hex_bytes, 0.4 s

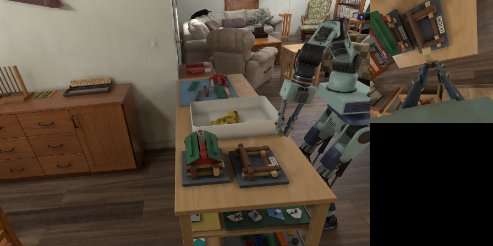R 324 494 775, -26 96 -8, 96 26 -2, 23. Base. Camera 764, -4 49 87, 100 9 0

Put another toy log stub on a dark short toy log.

81E8338A77FF7FC7F2FFF7FF805800
